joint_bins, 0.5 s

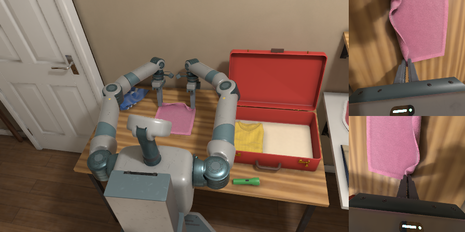R joints 97 9 -106 54 118 -94 -44, 689 -65 795, -31 2 -95, 95 -6 -31, 3. L joints 93 15 -96 53 106 -102 -55, 705 140 796, -31 2 -95, -95 6 31, 9. Torso joints 523. Base. Camera -574 -287 2050, 67 18 -72, 15 -98 -11

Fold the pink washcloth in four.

128 128 128 128 128 128 128 37 128 127 128 126 128 128 127 21 128 128 128 128
